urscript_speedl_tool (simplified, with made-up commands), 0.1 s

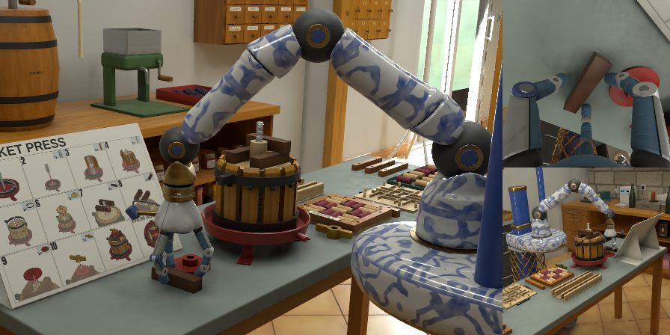R -123 543 1256, 0 100 0, 57 0 82, 63, tips 0 -39 147, 34 20 147, -34 20 147. Base. Camera 572, 1 25 97, 100 -4 0

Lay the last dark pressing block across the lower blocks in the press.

speedl(in_tool([0.000, 0.000, 0.000, 0.00, 0.00, 0.00]), a=5)
rq_move(142)
set_thumb([0.000, 0.000, 0.000])
set_index([0.000, 0.000, 0.000])
set_middle([0.000, 0.000, 0.000])
set_base([0.000, 0.000, 0.00])
